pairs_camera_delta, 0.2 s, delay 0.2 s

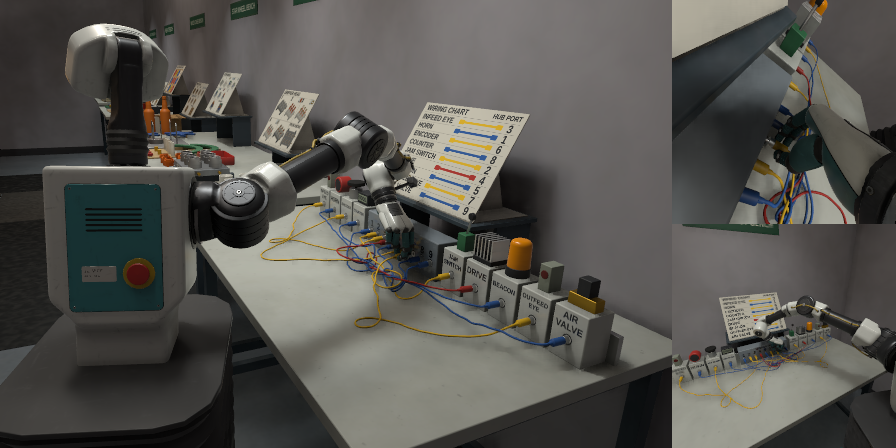R 171 79 1372, 0 95 31, 43 28 -86, 9, tips 14 34 124, 23 58 126, 6 58 125, -10 42 56, -22 42 51. Base. Camera 522, 3 -96 -29

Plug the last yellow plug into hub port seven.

position x=+4 y=-1 z=+1 rotation rx=-0.5 ry=+0.6 rz=+1.2 grip=-9 thumb thumb_x=+3 thumb_y=+22 thumb_z=-9 index index_x=-2 index_y=-11 index_z=-4 middle middle_x=-1 middle_y=-10 middle_z=-5 ring ring_x=+0 ring_y=+0 ring_z=+0 little little_x=+1 little_y=+0 little_z=+0 | base forward=+0 left=+0 turn_left=+0.0
